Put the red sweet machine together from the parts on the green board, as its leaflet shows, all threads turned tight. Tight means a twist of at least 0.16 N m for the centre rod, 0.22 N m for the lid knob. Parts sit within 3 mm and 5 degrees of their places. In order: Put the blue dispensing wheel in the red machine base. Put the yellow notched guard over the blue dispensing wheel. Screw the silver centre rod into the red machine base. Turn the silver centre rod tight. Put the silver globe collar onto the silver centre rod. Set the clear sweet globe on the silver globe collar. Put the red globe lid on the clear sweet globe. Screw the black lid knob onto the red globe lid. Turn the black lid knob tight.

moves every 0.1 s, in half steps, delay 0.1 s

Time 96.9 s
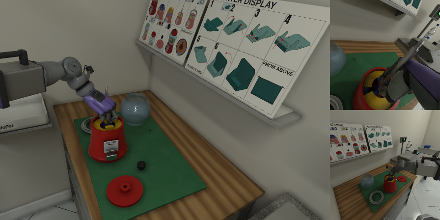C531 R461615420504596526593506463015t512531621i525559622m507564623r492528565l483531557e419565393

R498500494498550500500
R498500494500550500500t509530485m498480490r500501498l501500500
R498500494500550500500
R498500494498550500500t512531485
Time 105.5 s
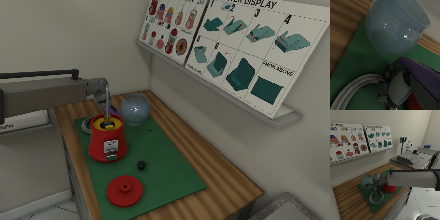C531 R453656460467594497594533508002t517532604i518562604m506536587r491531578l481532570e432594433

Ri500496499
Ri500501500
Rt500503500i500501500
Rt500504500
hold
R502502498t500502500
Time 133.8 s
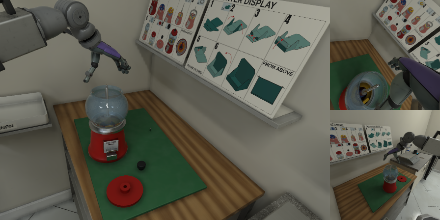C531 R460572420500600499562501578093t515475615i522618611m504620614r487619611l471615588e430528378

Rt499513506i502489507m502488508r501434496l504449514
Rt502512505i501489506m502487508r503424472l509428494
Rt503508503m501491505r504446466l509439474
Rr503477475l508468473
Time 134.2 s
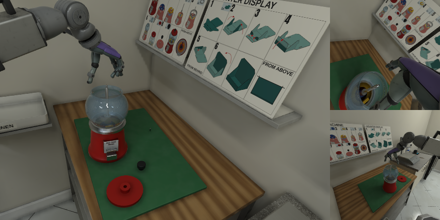C531 R460572420500600499562501578093t517489622i523605619m506606623r490539593l478544590e430528378

Rm500499500l503490486
Rt497500499r500498497l502498496
R509500487t497504500i500497501m500497500r500498493l501498494
R522506471t498507500i500494502m500493500
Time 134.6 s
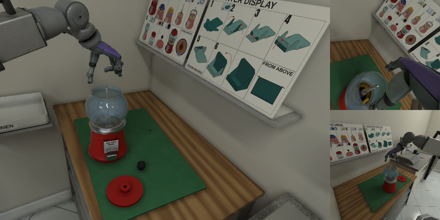C531 R461572419500600499562501578093t516491622i523603619m506605623r491533583l481533575e431528377

R541514449502504500500t499510500i500491503m500490500l501499496
R556524430502506500500t500511500i500490503m500489500
R561536418500506500500t500511500i500490502m500489500
R559550416t500511500i500490501m500489500
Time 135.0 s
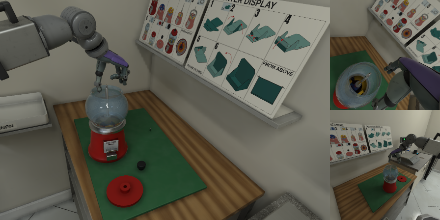C531 R471577407500600500565500576073t515503622i523592622m506592623r491532578l481532571e438533366

R549564421500502500500t500510500i500489501m500489500
R540576427t500507500i500494500m500495500
R530586432t500502500i500499500m500499500
R522594438i500497500m500497500r500499498l501500499
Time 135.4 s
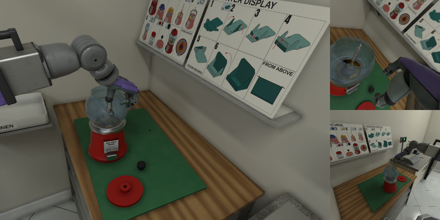C531 R480593392499600500565500576055t515513622i523582623m506583623r491532578l481532571e444545354

R518596443500498498500t500495500i500499500m500498500r500499500l501500500
R517598447t500499500
R517598447t500502500m500499500
R517598447500498500500t500512499i500496500m500495499r500500498l501500499
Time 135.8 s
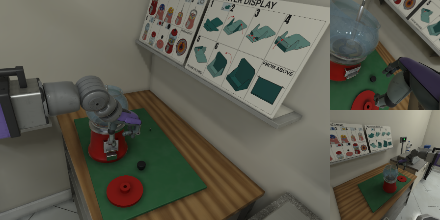C531 R483613381500600500564500577055t515511622i523581623m506581623r491531579l482532570e447562344

R517598447t500502500i501500500m501500500r500500499l501500500
R515598449500498500500t499500500m500501500l500500501
R511588459t500497500i500502500m500503500
R506568476
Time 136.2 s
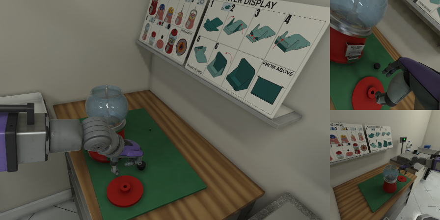C531 R487633371500600501563500578051t515515622i524581623m506580623r491531578l481532570e450578336

R503544488
R500520496
hold
hold
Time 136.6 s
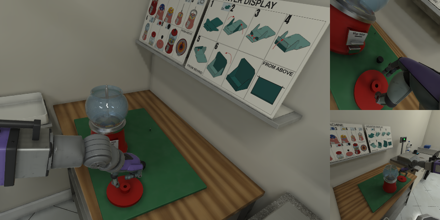C531 R487639370500600501563500577052t515514622i524581623m506581623r491531578l481532571e450583335

hold
hold
R500498500500498500500
R500498502
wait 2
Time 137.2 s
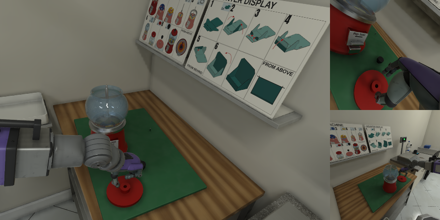C531 R487639370500600500563500578052t515514622i524581623m506581623r491531578l481532571e451583335

hold
R500522498
R500544498
R500552500
R500542500
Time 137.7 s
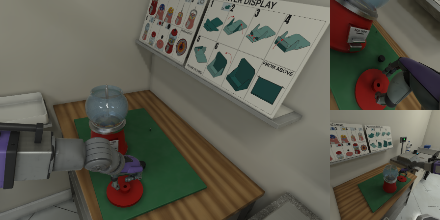C531 R487645370500600500563500578052t515514622i524581623m506581623r491531578l481532571e451589335

R500524500
hold
hold
hold
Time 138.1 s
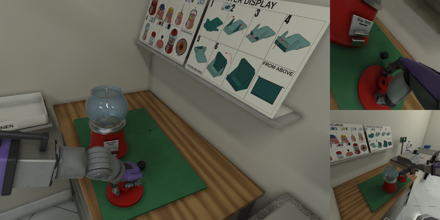C531 R487649370500600500563500578052t515514622i524581623m506581623r491531578l481532571e451591335

Rt500504500i500497500m500497500
Rt500505500i500496500m500495500
Ri500496500
Ri500496500m500495500
Ri500495500m500496500
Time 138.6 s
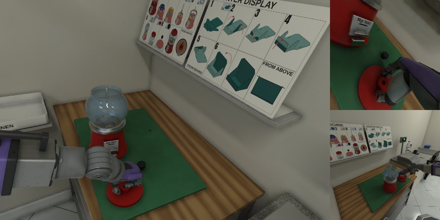C531 R487649370500600500563500578042t515519622i524577623m506576623r491531578l481532571e451591335

Ri500494500m500496500
Rt500502500i500494500m500496500
Rt500504500i500494500m500496500
Rt500504500i500494500m500496500
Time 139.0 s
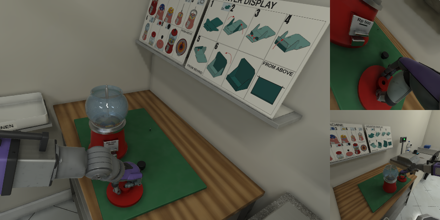C531 R487649370500600500563500578034t515521622i524570623m506571623r491531578l481532571e451591335

Rt500505500i500494500m500496500
Rt499505500i500497500m500496500
Rt499502500i500499500m500496500
R500500498t500504499i499495499m500499500l501501500
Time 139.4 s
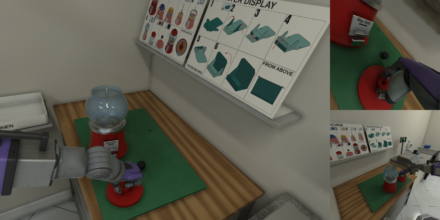C531 R487649370500600501563500578027t515524622i524566623m506567623r491531578l482532570e451591335

Rt501513496i499490498m500495498r500499497l501500498
Rt502517495i499488498m500493497r500499496l502499496
Rt502518495m500492497r500499496l502499496
R500492500498500498500t502518494i498488497m500491497r500499496l502500496
R498476500r500499496l502500496
R496452502r500499496l501500496
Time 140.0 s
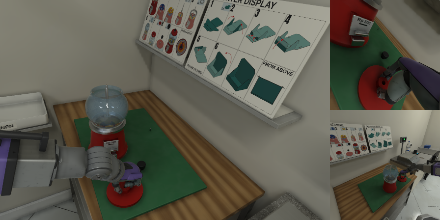C531 R487649370500600500563500578025t515525622i525564623m507566622r491530574l483531565e451590336

R496428506r500499496l501499496
R495408510t502520494r500499496l500499496
R491396517t502522493i498488497m499490496r500499496
R487390521t502524492i497487497m499489496r500499496l500500498
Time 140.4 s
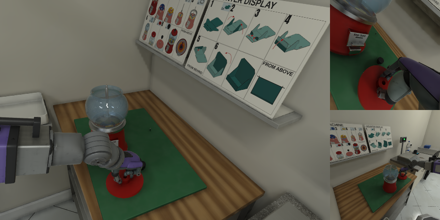C531 R486633372501600499563500578025t515525622i524564623m507566623r492528569l483530560e449576337

R487388523r500500496l501501498
R487390523
R487390523i498486497r500500497
R486392525
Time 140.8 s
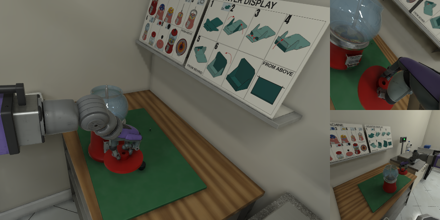C531 R484611376501600499563500578024t515526622i523565623m506566623r492528566l484531557e447558341

R484390529
R482392533
R480396539
R475404550
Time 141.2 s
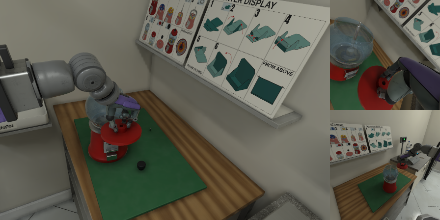C531 R480589383501600499563500578024t515525622i524564623m506566622r492528565l484531557e444540347

R470414560
R462426573
R457442583
R454458591
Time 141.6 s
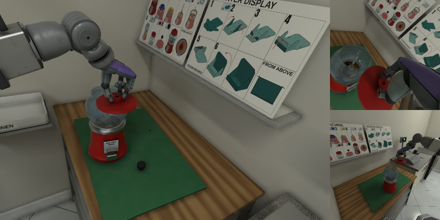C531 R474572396501600499563500578024t515525622i524564623m506566622r492528565l484531557e439528359

R450470595
R454486589
R459502577
R471518554
